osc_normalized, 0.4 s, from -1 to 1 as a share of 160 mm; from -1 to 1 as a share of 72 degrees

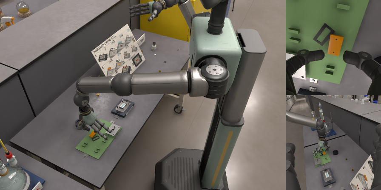R 401 -340 495, 66 74 -7, 74 -67 -5, 126, tips 0 -75 145, 23 74 147, 0 74 147, -23 74 147. L 628 141 40, -11 4 -99, 95 -30 -12, 27, tips 0 24 129, 23 -99 132, 0 -21 130, -23 -101 130. Base. Camera 284 1030 1146, 6 -74 -67, -100 -8 0

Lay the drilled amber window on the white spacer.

[0.000, 0.000, 0.000, 0.000, 0.000, 0.000, -1.00, 0.000, 0.000, 0.000, 0.000, 0.000, 0.000, 0.000, 0.000, 0.000, 0.000, 0.000, 0.000, 0.003, 0.000, -0.031, 0.001, 0.006, -0.050, 0.57, 0.000, 0.000, 0.000, 0.000, 0.008, 0.004, 0.000, 0.000, 0.000, 0.000, 0.000, 0.000, 0.000, 0.000, 0.000]
